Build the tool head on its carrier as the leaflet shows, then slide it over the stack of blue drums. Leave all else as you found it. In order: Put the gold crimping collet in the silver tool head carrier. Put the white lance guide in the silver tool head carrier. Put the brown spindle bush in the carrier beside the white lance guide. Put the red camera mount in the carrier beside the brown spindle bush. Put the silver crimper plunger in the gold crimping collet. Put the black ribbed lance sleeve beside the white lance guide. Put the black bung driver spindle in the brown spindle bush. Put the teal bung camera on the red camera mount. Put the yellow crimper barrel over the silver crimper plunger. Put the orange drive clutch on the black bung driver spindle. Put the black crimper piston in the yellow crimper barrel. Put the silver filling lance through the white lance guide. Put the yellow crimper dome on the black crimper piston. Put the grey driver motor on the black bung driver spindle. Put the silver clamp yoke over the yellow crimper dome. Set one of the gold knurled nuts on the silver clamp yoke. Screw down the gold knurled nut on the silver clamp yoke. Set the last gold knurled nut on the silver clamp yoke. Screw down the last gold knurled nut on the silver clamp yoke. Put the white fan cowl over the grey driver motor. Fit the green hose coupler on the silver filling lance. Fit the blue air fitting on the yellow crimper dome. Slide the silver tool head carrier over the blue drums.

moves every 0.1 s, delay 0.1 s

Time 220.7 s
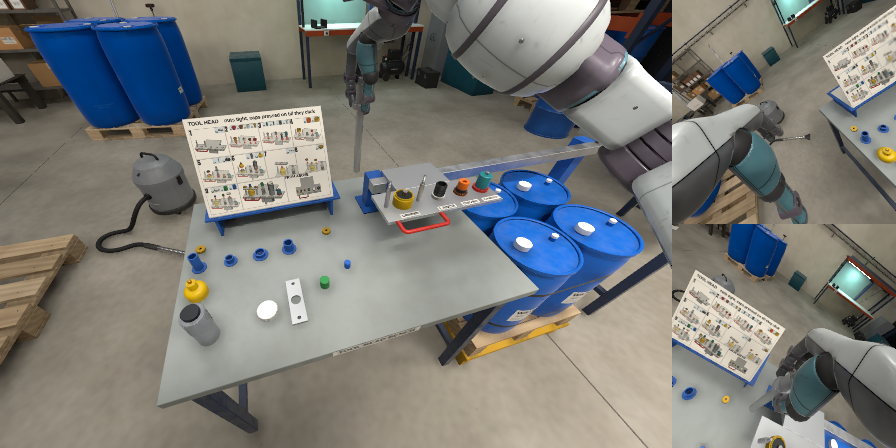C544 R520546398500600500473500596026t522534653i534581654m509579654e622542325 L337553316500600500524500403119t521514652i530370654m506370654e333554192 E486544

R554497508e534499475
R555498508
R555499508
R555501508
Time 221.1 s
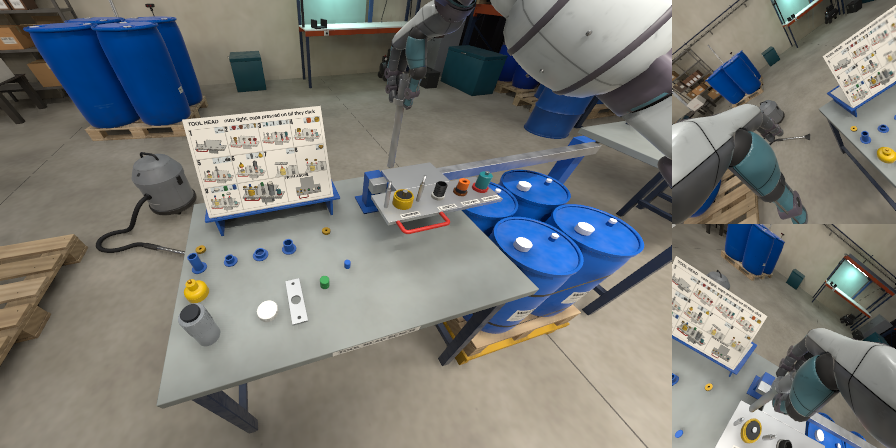C544 R541545402500600500473500596026t522534653i534581654m509579654e632542317 L337554316500600500524500403119t521514652i530370654m506370654e333554191 E486544

R554503508
R554507508e526499473
R552510508
R546516506
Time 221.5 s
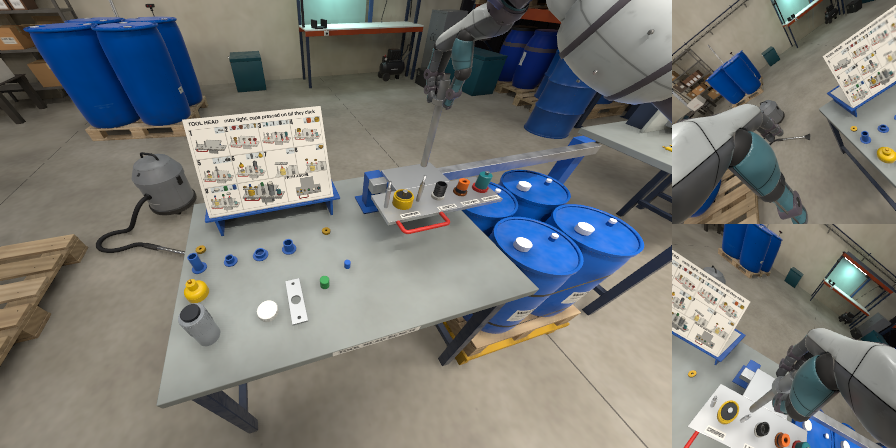C544 R564547405500600499473500596026t522534653i534581654m509579654e643543306 L337554316500600500525500403119t521514652i530370654m506370654e333554191 E486544

R536523505
R522521503
R509516502
R501508500
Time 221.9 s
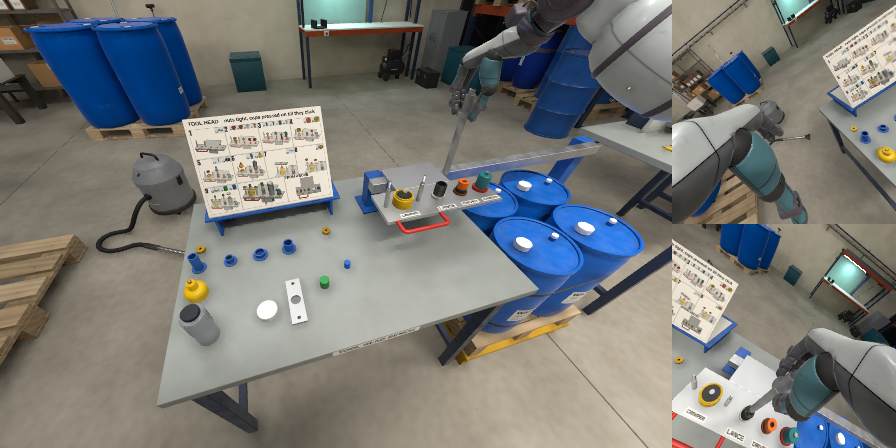C544 R580555407500600499473501596026t522534653i534581654m509579654e650544297 L337553316500600500524500403119t521514652i530370654m506370654e333554192 E486544

hold
hold
hold
hold
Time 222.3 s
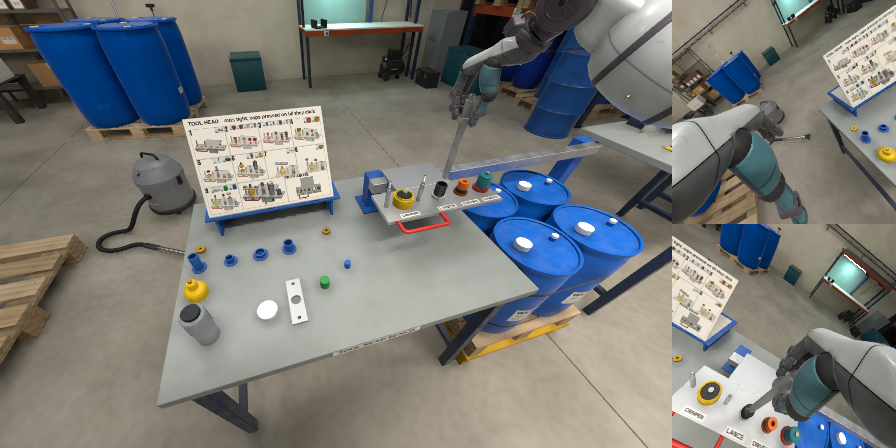C544 R581558407500600499473501596026t522534653i534581654m509579654e651545296 L337554316500600500525500403119t521514652i530370654m506370654e333554192 E486544

hold
hold
R500508500501500500500
R501517499501500501500
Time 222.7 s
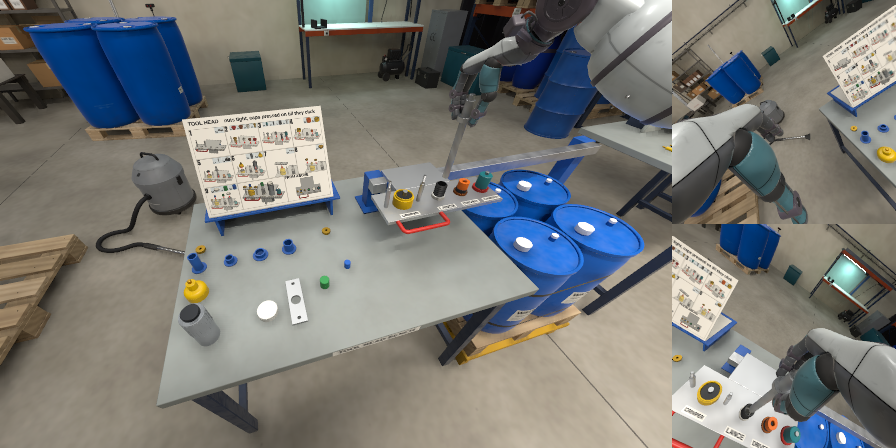C544 R581558407500600500473500596026t522534653i534581654m509579654e651545296 L337554316500600500525500403119t521514652i530370654m506370654e333554192 E486544

R502522499
R501522499501500501500
R500521499
R500518499
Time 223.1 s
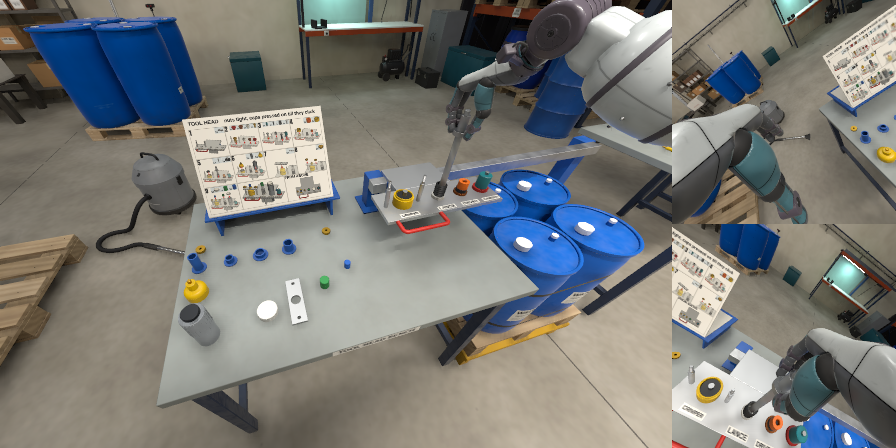C544 R581568407499600501473499596026t522534653i534581654m509579654e653547293 L337553316500600500524500403119t521514652i530370654m506370654e333554192 E486544

R500514500e502499497
R500510500
R500505499
hold
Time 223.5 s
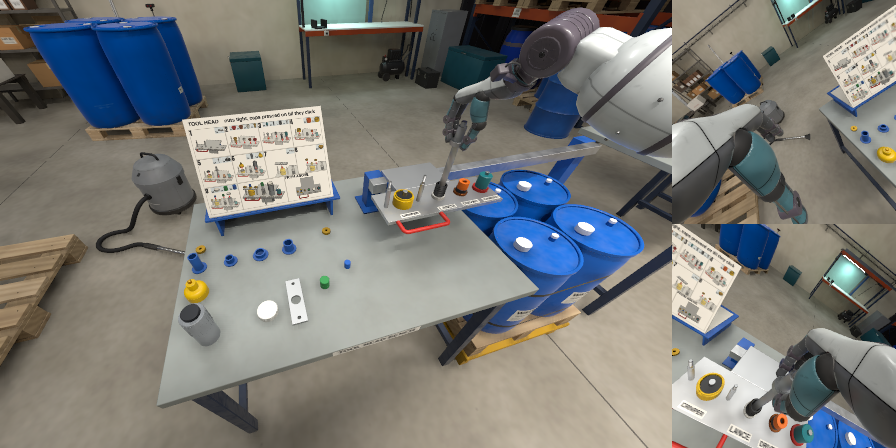C544 R581574407499600501473499596026t522534653i534581654m509579654e654547291 L337554316500600500525500403119t521514652i530370654m506370654e333554192 E486544

hold
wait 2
R500509500
R500520500
R500529500
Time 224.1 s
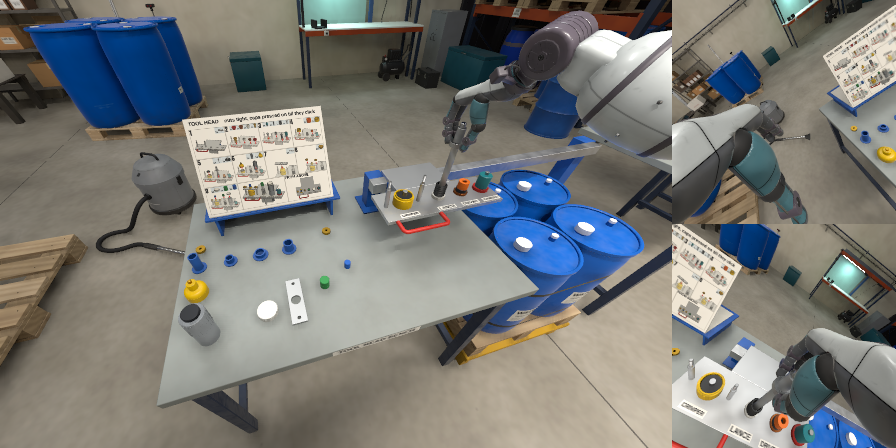C544 R581577407499600501473499596026t522534653i534581654m509579654e655549291 L337554316500600500525500403119t521514652i530370654m506370654e333554192 E486544

R500532500i498485495
R500535499
R501534500
R500532500
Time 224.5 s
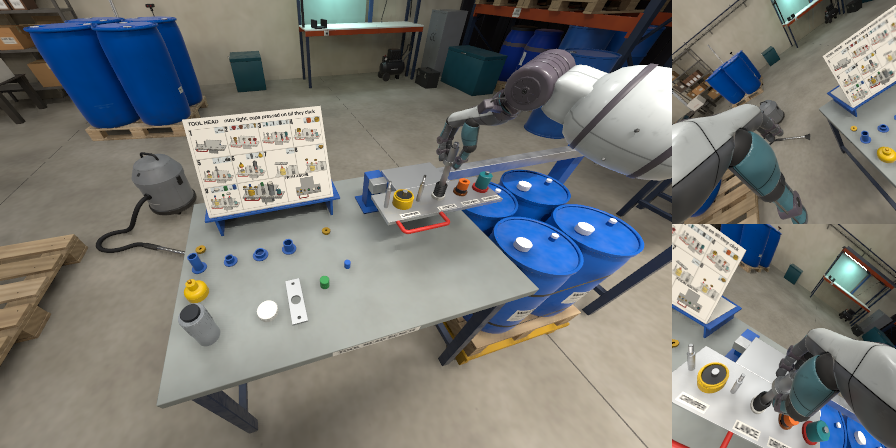C544 R581589407499600501473499596026t522534653i534581654m509579654e656551289 L337554316500600500524500403119t521514652i530370654m506370654e333554192 E486544

R500530500
R500523499
R500515499
R500506499e501498499
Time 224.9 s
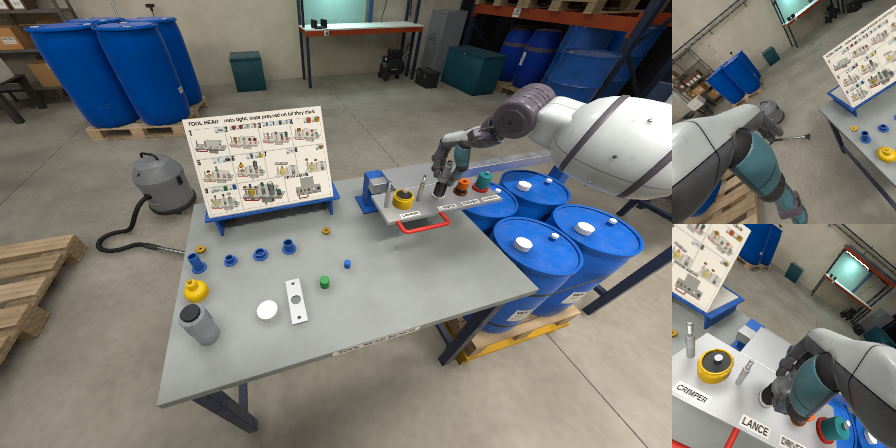C544 R581602407499600501473499596026t522534653i534581654m509579654e656554288 L337554316500600500525500403119t521514652i530370654m506370654e333554192 E486544

R500501500e501498499
Re501498499
hold
hold
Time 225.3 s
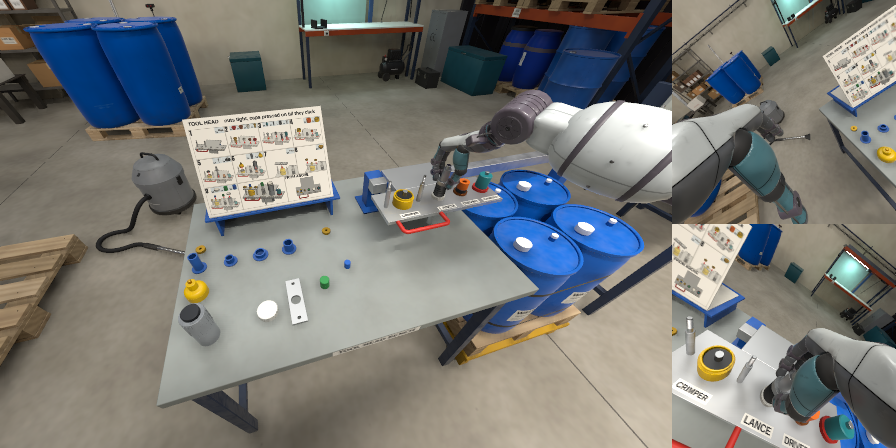C544 R581604407499600501473499596026t522534653i534581654m509579654e656553288 L337554316500600500525500403119t521514652i530370654m506370654e333554192 E486544

R500500500t501520495i498489497m499490496
R500501500t500507499i499496499m500497499
R500501500t500499500i500501500m500501500
hold
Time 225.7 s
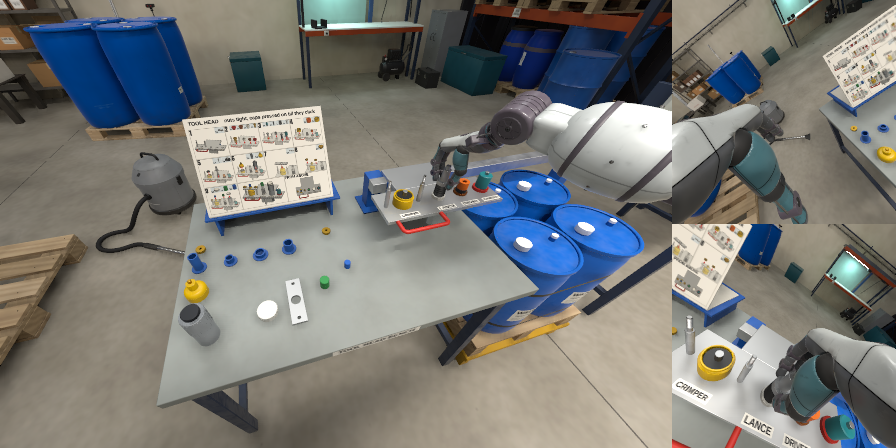C544 R581605407499600501473499596027t522533653i534581654m509579654e656553288 L337554316500600500525500403119t521514652i530370654m506370654e333554192 E486544

Ri500501500m500501500
R500500500t500500499i500501500m500501500
R500495499t500498500i500503500m500503500
R500488499t500494500i500507500m500509500
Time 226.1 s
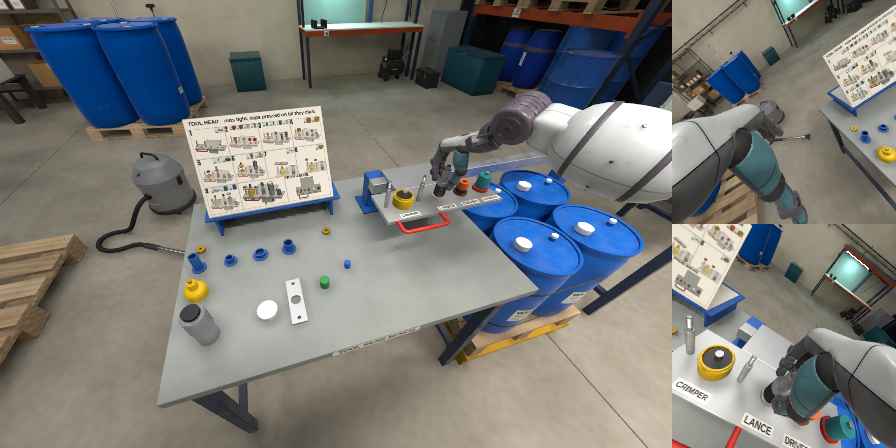C544 R581604407499600501473499596031t522531653i535583655m509581655e656553288 L337554316500600500525500403119t521514652i530370654m506370654e333554192 E486544

R500481500t500491500i499510500m500513499
R500477500t500490500i499511500m500512500
R499475500t500490500i499510500m500510500
R500476500t500489500i500510500m500509500
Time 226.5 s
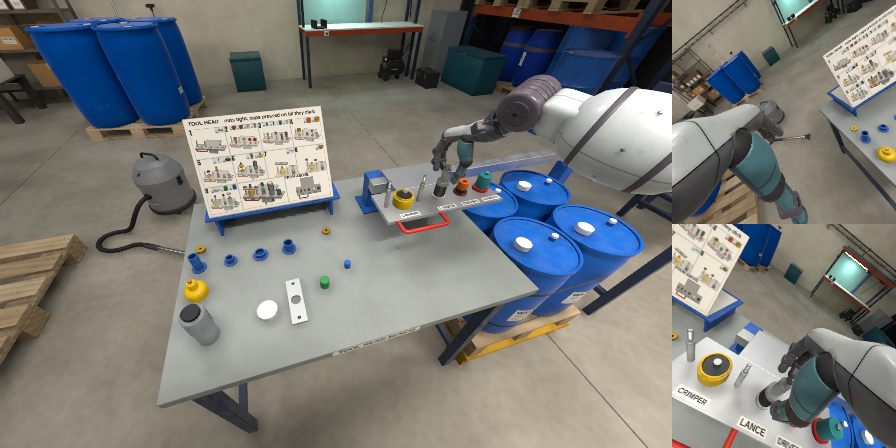C544 R581596407499600501473498596054t521521653i534595655m509595654e656552288 L337554316500600500525500403119t521514652i530370654m506370654e333554192 E486544

R499478500t500489500i500511500m500510500
R497482499t500489500i500511500m500511500
R488491496499499500500t500489500i500511500m500511500
R478500492499497500500t500491500i500509500m500509500
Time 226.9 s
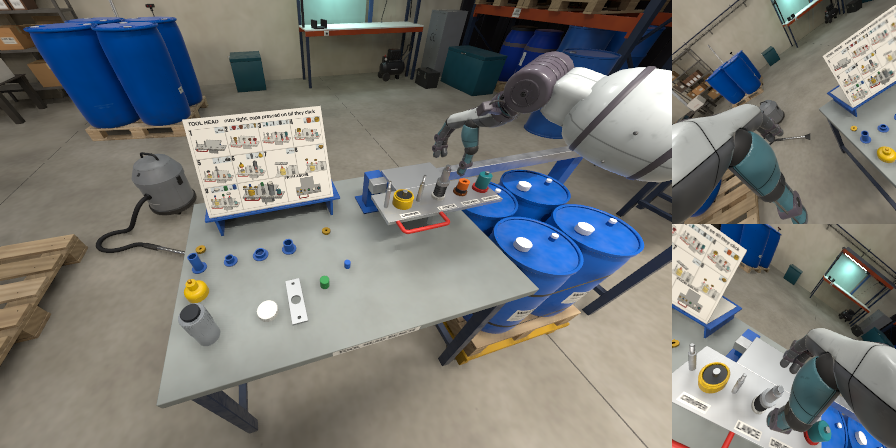C544 R580588407499600501473499596081t521508653i534609655m509608654e656551289 L337554316500600500525500403119t521514652i530370654m506370654e333554192 E486544

R464507488500496500500i500505500m500506500e493503510
R454510485500495500500e491506512
R449511483500494500500e489509514
R449513482500494500500e487510516
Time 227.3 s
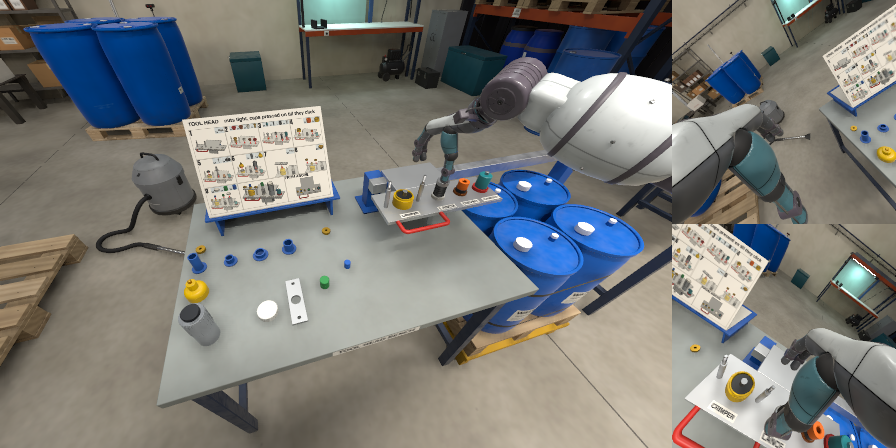C544 R564591401499600501467499594095t521500653i534615655m509616654e653553293 L337554316500600500525500403119t521514652i530370654m506370654e333554192 E486544

R449513482500494500500e485511518
R449513482500494500500e483512519
R449513482500494500500e481512520
R449513482500494500500e478514521
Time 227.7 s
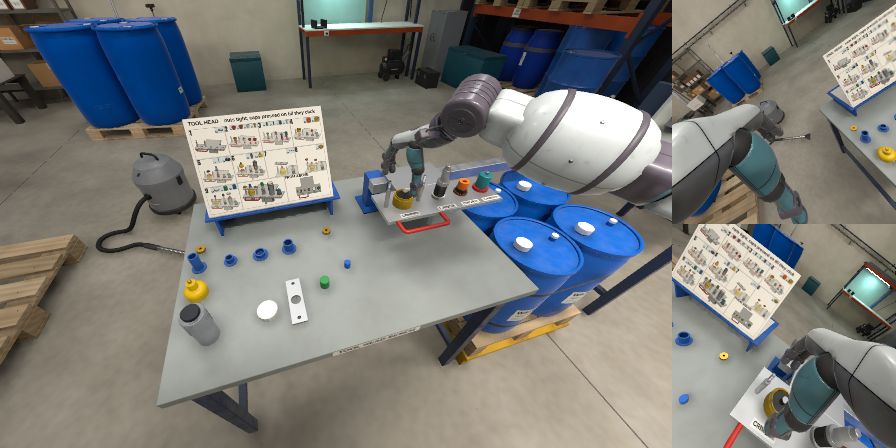C544 R542596393499600501459499591095t521500653i534615655m509616654e646557301 L337553316500600500525500403119t521514652i530370654m506370654e333554192 E486544

R449513482499494500500e477514521
R449513482499494500500e475514522
R449513483500495500500e473514522
R449514482500494501500e471515521
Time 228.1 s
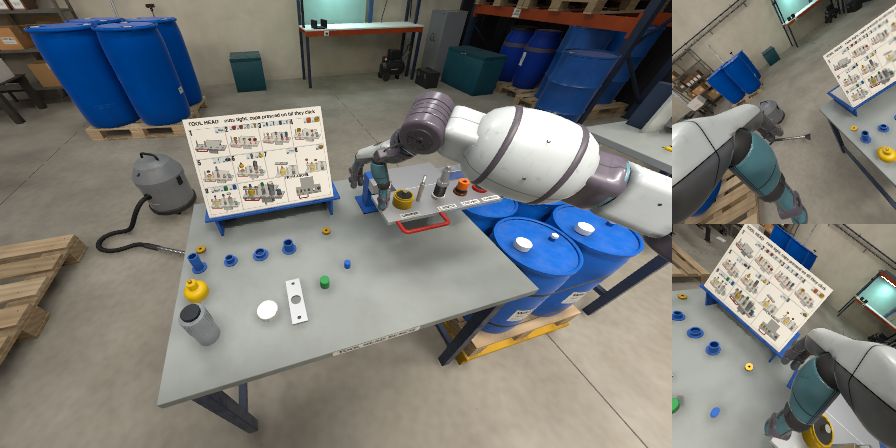C544 R517602385500600500450500587095t521500653i534615655m509616654e633564312 L337554316500600499525499403119t521514652i530370654m506370654e333554192 E486544

R449513482500494501500e470515520
R449514482500494500500e467515521
R449513482500494500500e464514521
R449513482500494500500e464515519
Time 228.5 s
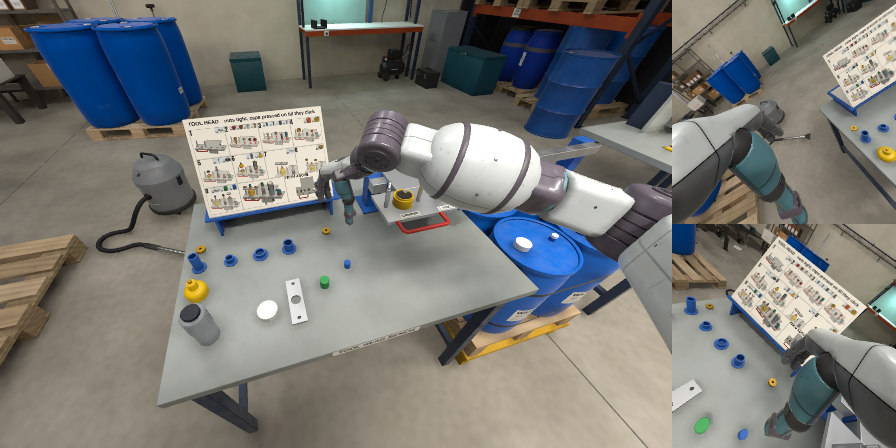C544 R495608377500600500443500582095t521500653i534615655m509616654e619571321 L337554316500600500525500403119t521514652i530370654m506370654e333554192 E486544

R449513483500495500500e462515518
R449513482500494500500e461514517
R449513482500494500500e460514515
R449513482500494501500e459513514
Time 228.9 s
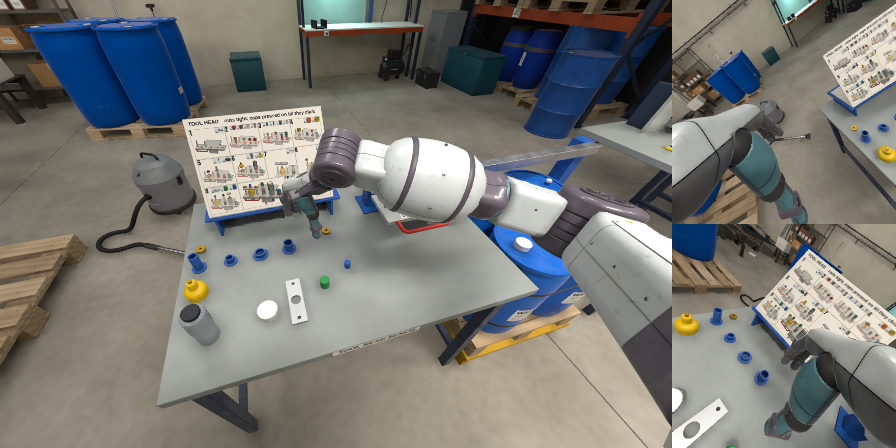C544 R475613371500600500437500577095t521500653i534615655m509616654e607575327 L337554316500600499525499403119t521514652i530370654m506370654e333554192 E486544

R449513483501494501500e458513512
R449513483501494500500e457512511
R449512483500495500500e455511509
R449512482500495501500e455511507
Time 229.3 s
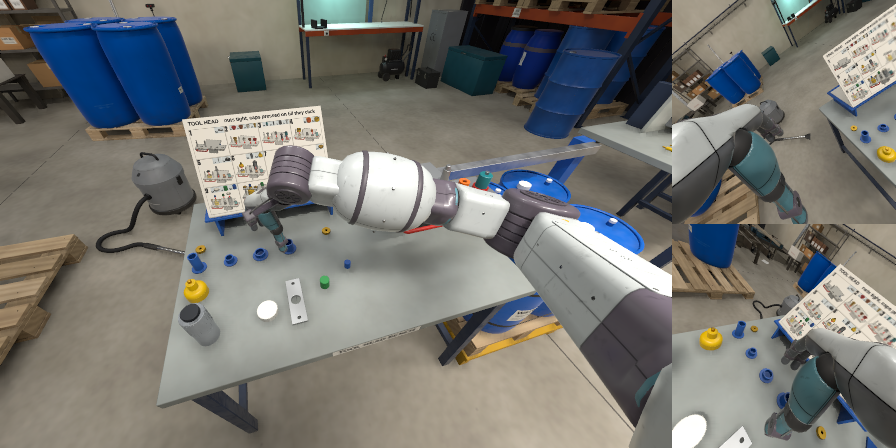C544 R453619363500600500430500572095t521500653i534615655m509616654e588581333 L337553316500600499525500403119t521514652i530370654m506370654e333554192 E486544

R449513482500494501500e455510505
R449513482500494500500e454509504
R448512483501494500500e453508502
R448513483501494501500e454508500
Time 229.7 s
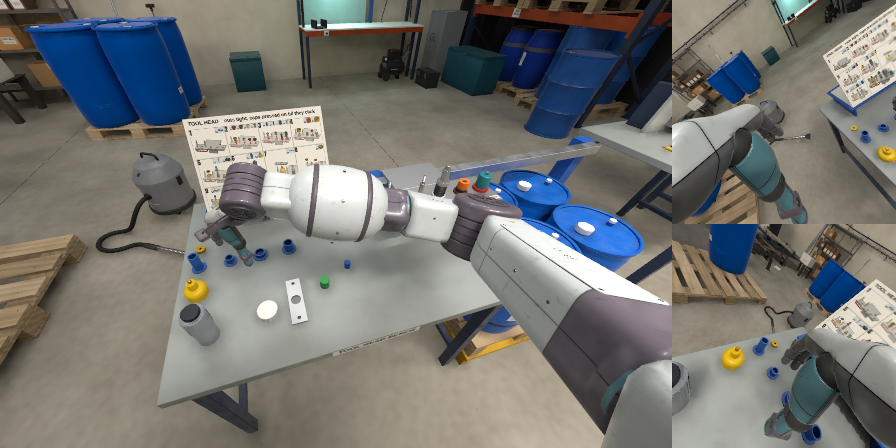C544 R428625355501600500424501565095t521500653i534615655m509616654e563585336 L337553316500600499525499403119t521514652i530370654m506370654e333554192 E486544

R449512483501494501500e455507498
R451513482500495501500e455506496
R456512484500495501500
R463512488501496501500
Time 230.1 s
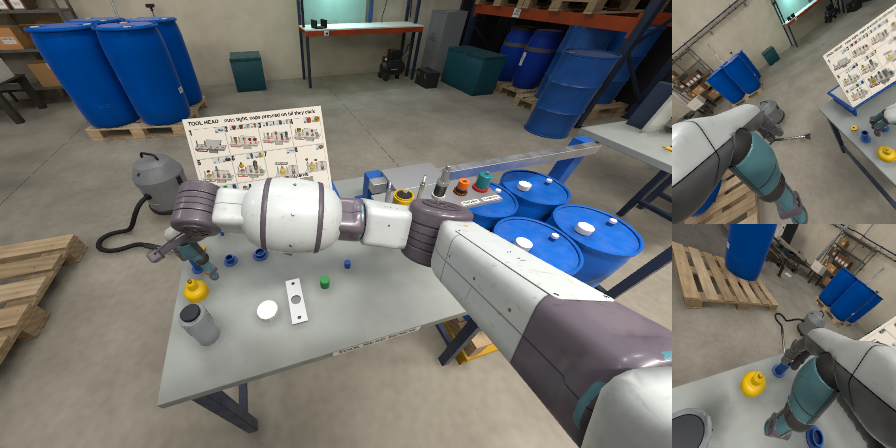C544 R407631348501600499419501558095t521500653i534615655m509616654e544588335 L337554316500600500525500403119t521514652i530370654m506370654e333554192 E486544

R477510493501497501500
R489508496
hold
R500502500
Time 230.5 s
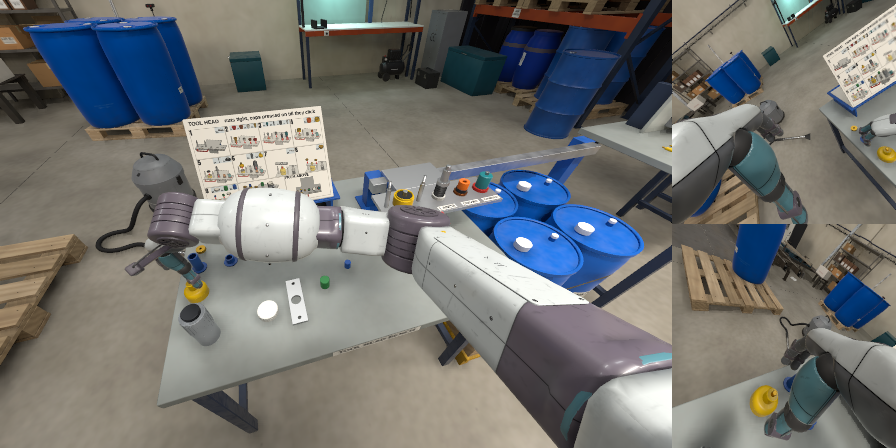C544 R400634346500600500417500556095t521500653i534615655m509616654e538589333 L337554316500600500525500403119t521514652i530370654m506370654e333554192 E486544

hold
hold
hold
hold
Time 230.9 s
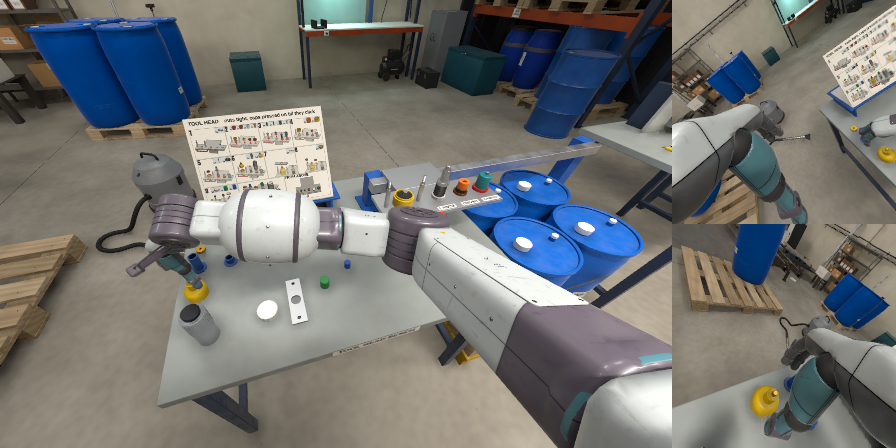C544 R400634346500600500417500556095t521500653i534615655m509616654e538590333 L337554316500600500525500403119t521514652i530370654m506370654e333554192 E486544

hold
R500508500t500505500i500497500m500496500
R500517500t500506500i500496500m500495500
R500525500t500506500i500496500m500495500e501509496
R500529501t500506500i500495500m500495500e501510495
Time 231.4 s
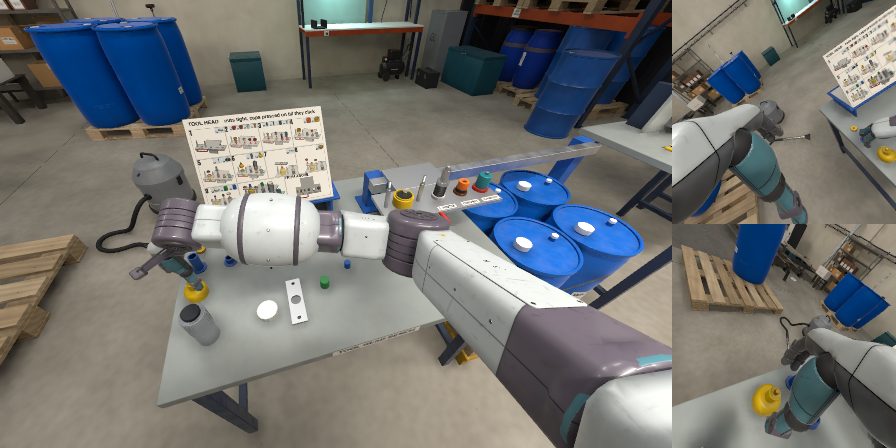C544 R400639346500600500417500556087t521505653i534612655m509612654e538592332 L337553316500600500525500403119t521514652i530370654m506370654e333554192 E486544

R501532500t500505500m500495500e501513493
R501530499t500505500i500495500m500495500e501513493
R500522500500500500500t500505500i500495500m500495500
R500516499t500504500i500495500m500495500
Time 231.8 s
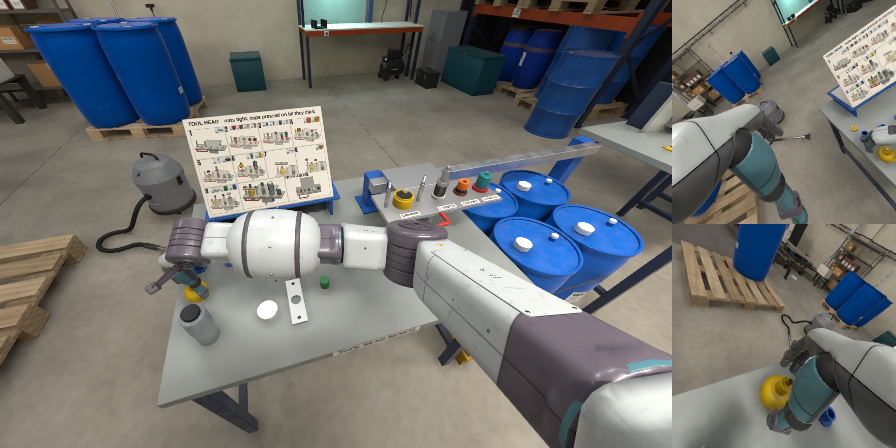C544 R401652346500600500417500556075t522511653i534607655m509606654e538597329 L337554316500600500525500403119t521514652i530370654m506370654e333554192 E486544

R500507500t500504500i500495500m500495500
R500502500t500504500i500495500m500495500
Rt500504500i500495500m500495500
Rt500504500i500495500m500495500
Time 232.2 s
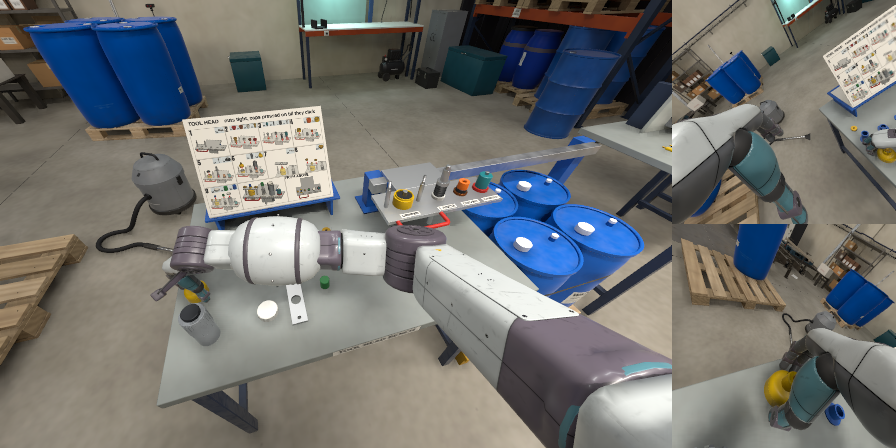C544 R400654346500600500417500556064t522516653i534600655m509600654e538598328 L337554316500600500525500403119t521514652i530370654m506370654e333554192 E486544

Rt500504500i500495500m500495500
Rt500504500i500495500m500495500
Rt500504500i500495500m500495500
Rt500499500i500495500m500501500
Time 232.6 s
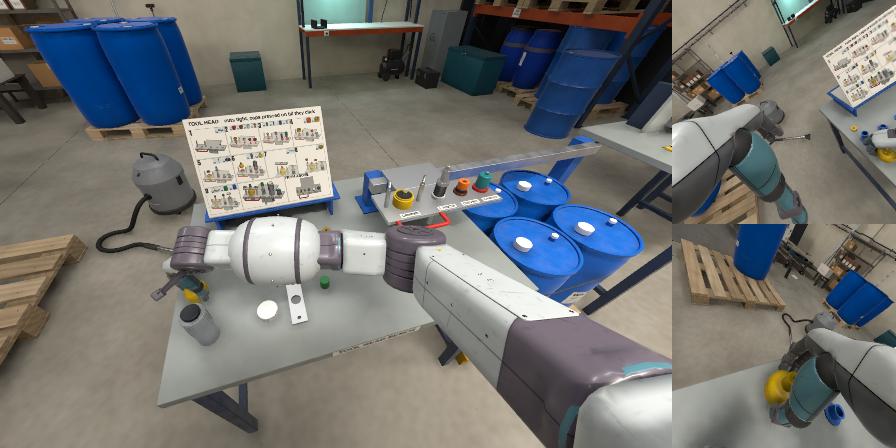C544 R400654346500600500417500556055t522519653i534594655m509594655e538598328 L337554316500600500525500403119t521514652i530370654m506370654e333554192 E486544

Rt500504500i500498500m500498500
Rt501513498i499495499m500494498
Rt501522496i499492498m500490497
Rt501522496i499491498
Rt501522496i499489498m499489497
R500499500
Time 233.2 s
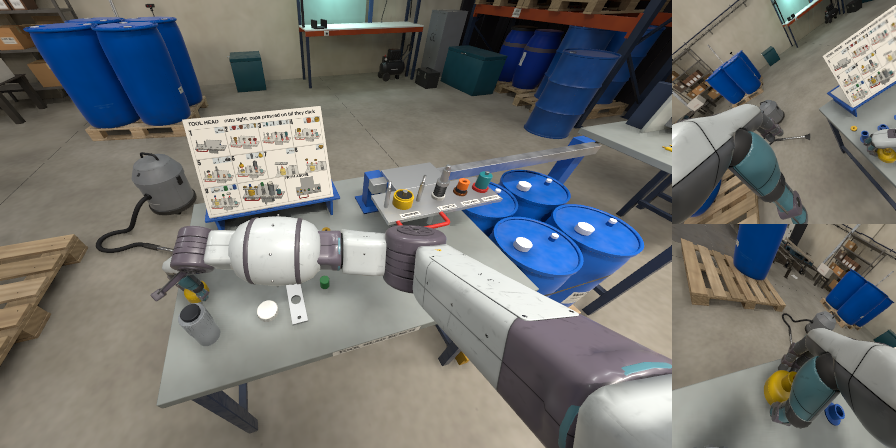C544 R400654346500600500417500556052t521521653i534593654m509593654e538598328 L337554316500600500525500403119t521514652i530370654m506370654e333554192 E486544

R500492500
R500485500
R500479500
R500478500
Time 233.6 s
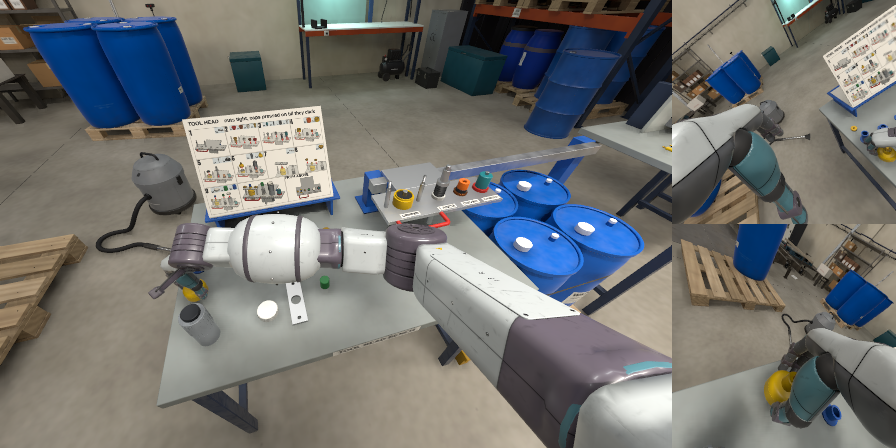C544 R401650346500600500417500556051t521521653i534593654m508593654e538597329 L337554316500600500525500403119t521514652i530370654m506370654e333554192 E486544

R500485500
hold
hold
R500499500
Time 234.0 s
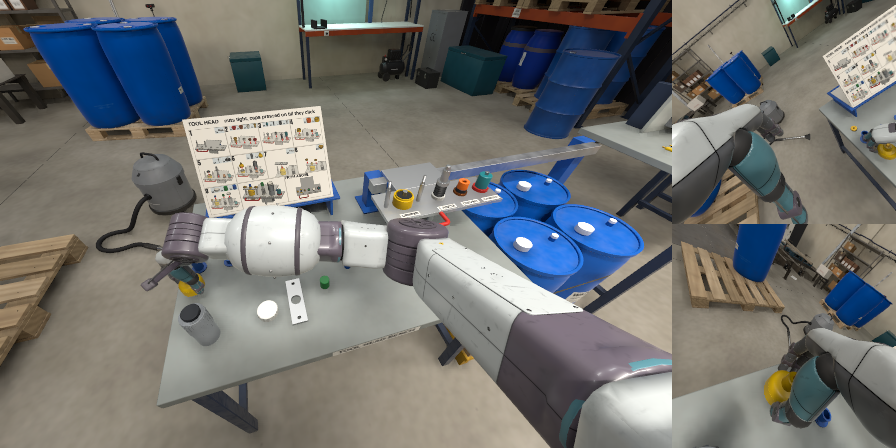C544 R401646346500600500417500556051t521521653i534593654m508593654e538595330 L337554316500600500525500403119t521514652i530370654m506370654e333554192 E486544

R501498500
R507494502500501500500
R516489504500502500500e514494505
R528482507500504500500e526491508
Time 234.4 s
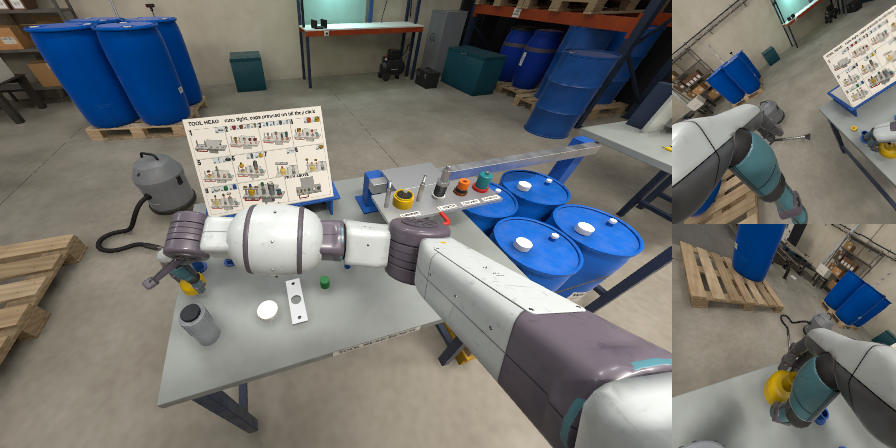C544 R404643347500600500418500557051t521521653i534593654m508593654e541594331 L337554316500600500524500403119t521514652i530370654m506370654e333554192 E486544

R538477509500505500500e534491508
R544475510500505500500e539490507
R546474510499505500500e541489506
R546474511499506499500e541488504
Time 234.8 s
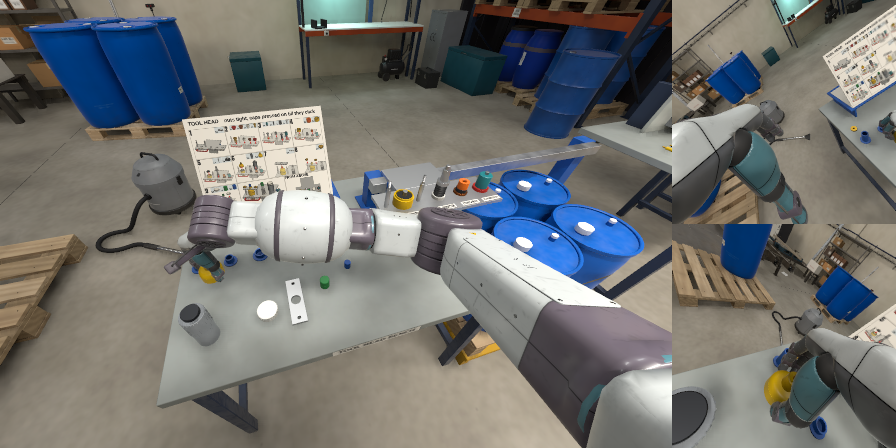C544 R421633351499600500423499564051t521521653i534593654m508593654e558590334 L337553316500600500524500403119t521514652i530370654m506370654e333554192 E486544

R547475511499506499500e540487503
R547474511500505499500e541486502
R547475511500505499500e540486500
R547474511499506499500e540485498
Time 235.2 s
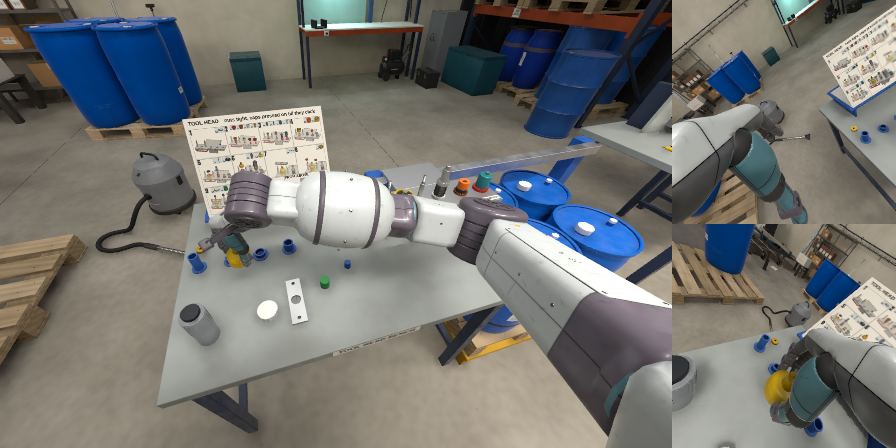C544 R441622355499600501428499570051t521521653i534593654m508593654e575585334 L337553316500600500524500403119t521514652i530370654m506370654e333554192 E486544

R547474511499506499500e540484497
R547475511499506499500e540484496
R547475511499506499500e539483494
R547475512500506499500e539482492
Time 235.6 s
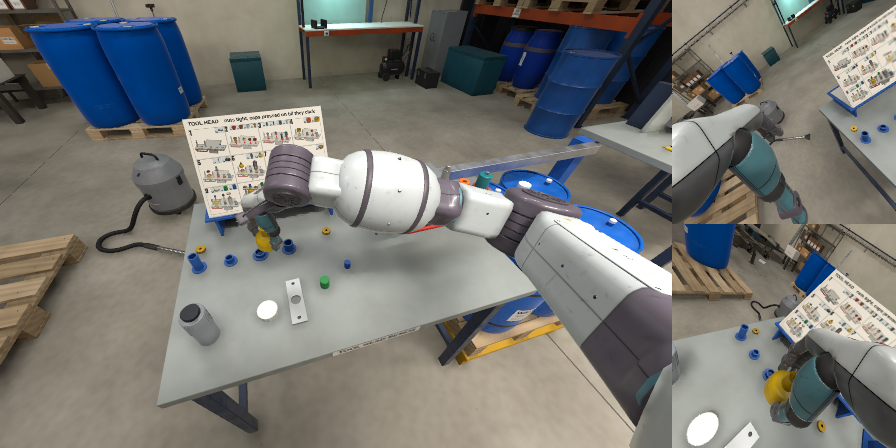C544 R459613359499600500434499575051t521521653i534593654m508593654e589580333 L337553316500600500524500403119t521514652i530370654m506370654e333554192 E486544

R547475513500505499500e539482491
R547475513499505499500e538483489
R547475513499506499500e537482488
R547475514500506500500e537481486
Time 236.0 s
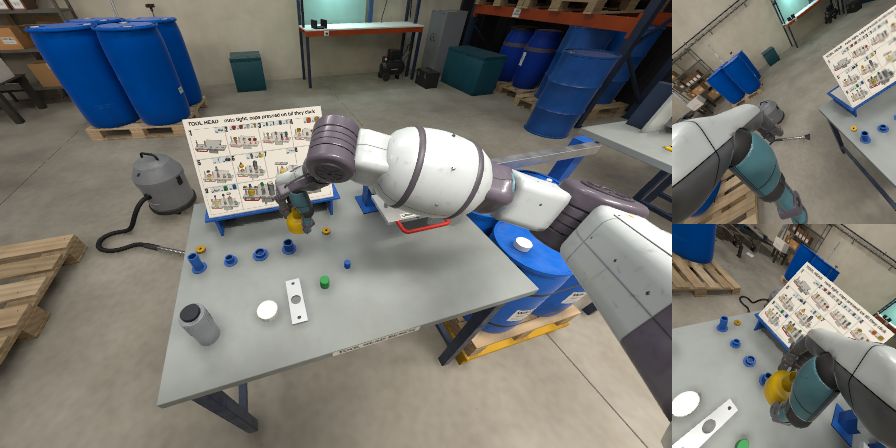C544 R482601365500600500441500581051t521521653i534593654m508593654e609571327 L337553316500600500525500403119t521514652i530370654m506370654e333554192 E486544

R547477514500506500500e536483484
R546476516500506499500e533482484
R546477517499506499500e531482483
R546478518499505500500e530483482
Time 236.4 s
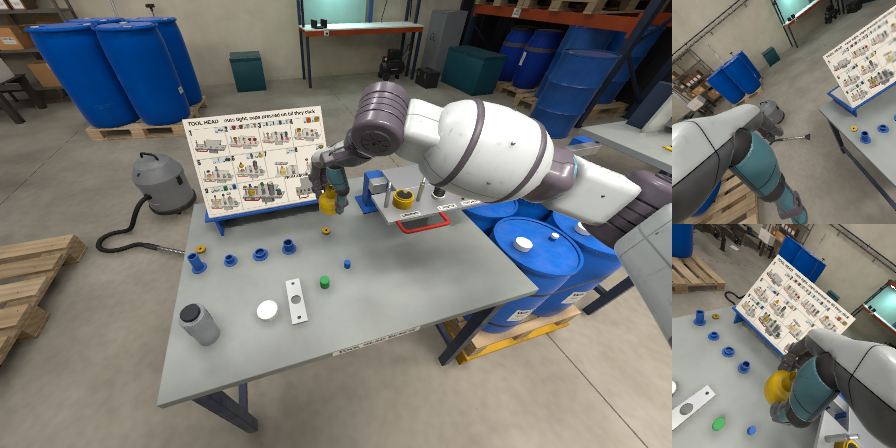C544 R502591372500600500449500586051t521522653i534593654m508593654e624564320 L337554316500600500524500403119t521514652i530370654m506370654e333554192 E486544

R546478519500505500500e529484481
R545478520500506499500e525484483
R545479522500506499500
R544482524500506500500
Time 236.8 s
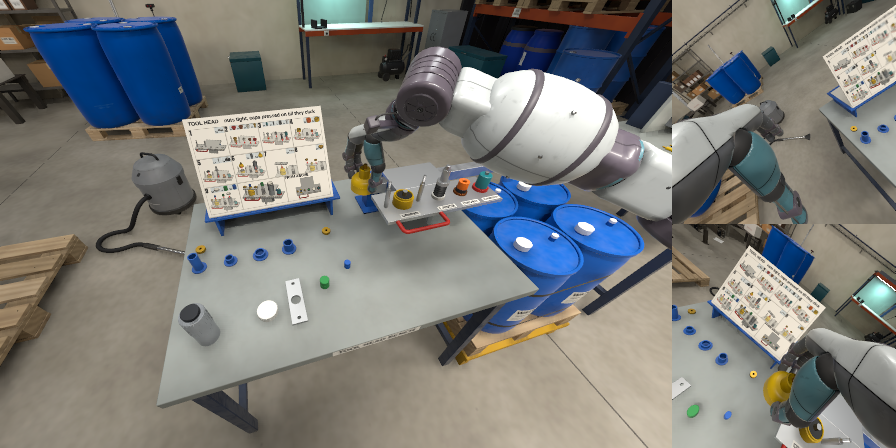C544 R522582380500600500456500590051t521522653i534593654m508593654e636557312 L337553316500600500524500403119t521514652i530370654m506370654e333554192 E486544

R544485526500506500500
R544491528500506499500
R543500528500506499500
R538516525500506500500e514498485
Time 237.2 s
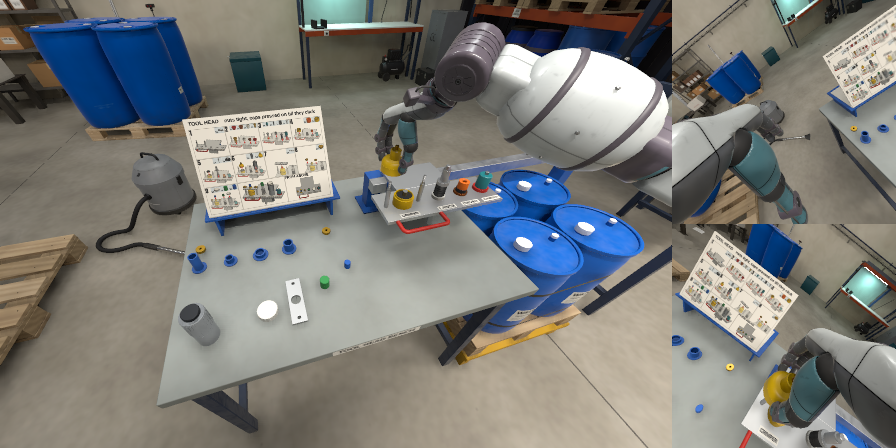C544 R538578390500600500463500593051t521522653i534593654m508593654e641554307 L337553316500600500524500403119t521514652i530370654m506370654e333554192 E486544

R532530521500506500500
R521539514501505500500
R511541507501505500500
R504534502
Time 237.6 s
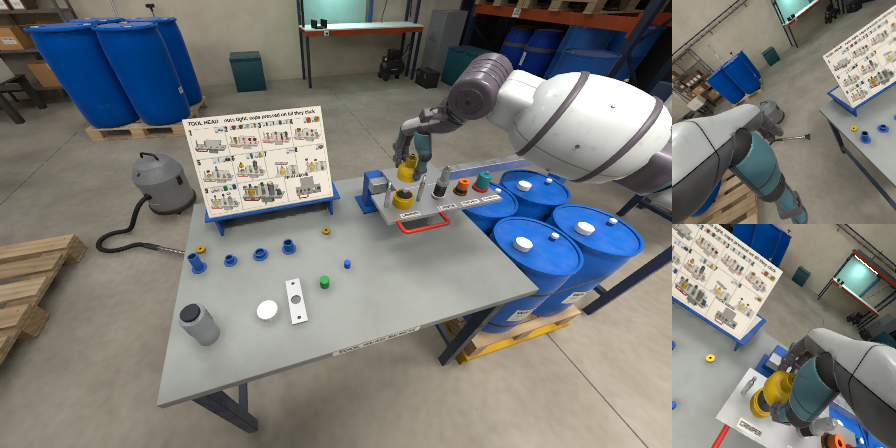C544 R550591398500600499470500596051t521522653i534593654m508593654e646556301 L337553316500600500524500403119t521514652i530370654m506370654e333554192 E486544

R501522500501502499500i498488498m501490498
R499510500
hold
hold
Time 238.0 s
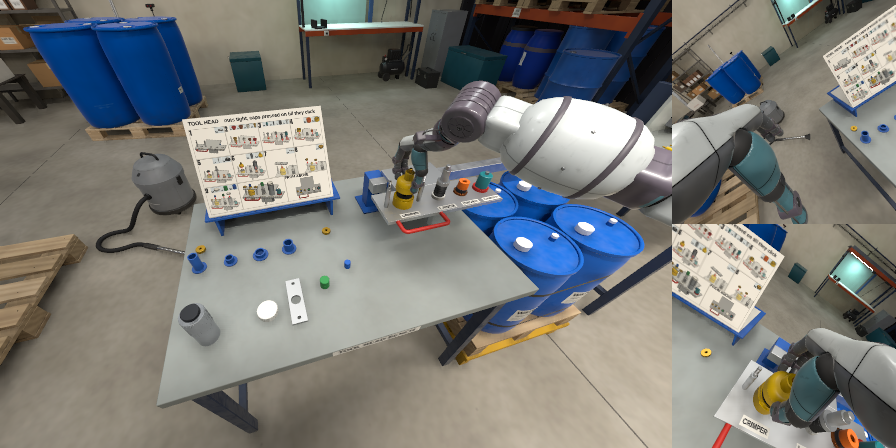C544 R551599399500600500473500596051t521522653i534592654m509593654e646559300 L337553316500600500525500403119t521514652i530370654m506370654e333554192 E486544

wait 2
R500505501497500500500
R499511502495500500500
R499514502496500500500
R500514502
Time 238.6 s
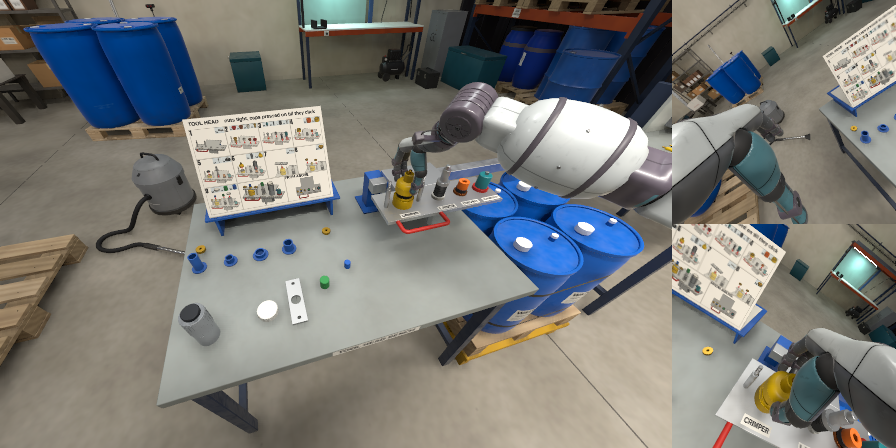C544 R551602399500600496473503596051t521522653i534592654m509593655e645560301 L337553316500600500525500403119t521514652i530370654m506370654e333554192 E486544

R500511500
R500509499
R500505500500500500500
hold
